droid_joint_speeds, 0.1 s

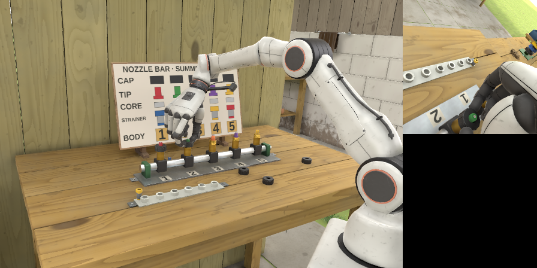R joints 22 42 63 0 110 -153, 670 -117 90, 3 2 -100, 0 100 2, 16, tips 25 40 154, 24 93 156, 9 61 106, -14 57 94, -30 55 84. Torso joints 426. Base. Camera 77 825 467, 48 -83 -29, -86 -51 5

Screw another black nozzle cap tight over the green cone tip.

[0.03, -0.11, 0.18, 0.17, -0.21, 0.18, 0.88, -0.007, 0.025, -0.009, 0.001, -0.012, -0.008, 0.000, 0.000, 0.000, -0.009, 0.001, -0.010, 0.000, 0.000, 0.000, 0.000, 0.000, 0.000, 0.00]
